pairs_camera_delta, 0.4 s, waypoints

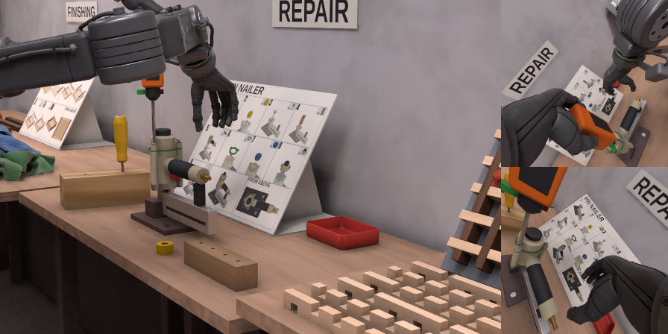R -78 -81 1515, 0 98 19, 49 -16 86, 52, tips 13 7 105, 18 72 106, 3 72 105, -10 72 102, -23 73 92. L -189 -226 1571, -1 98 19, -99 2 -17, 36, tips 11 -14 104, 18 -62 105, 4 -62 105, -10 -63 102, -23 -57 92. Base. Camera 422, 0 -98 -19

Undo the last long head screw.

R: position x=-1 y=+0 z=+0 grip=+1 thumb thumb_x=+0 thumb_y=+0 thumb_z=+0 index index_x=+0 index_y=+0 index_z=+0 middle middle_x=+0 middle_y=-1 middle_z=+0 ring ring_x=+0 ring_y=+0 ring_z=+0 little little_x=+0 little_y=+0 little_z=+0 | L: position x=-1 y=+12 z=+2 grip=-15 thumb thumb_x=+5 thumb_y=-45 thumb_z=-20 index index_x=-1 index_y=+27 index_z=-9 middle middle_x=+0 middle_y=+15 middle_z=-4 ring ring_x=+1 ring_y=+7 ring_z=-1 little little_x=+0 little_y=+0 little_z=+0 | base forward=+0 left=+0 turn_left=+0.0
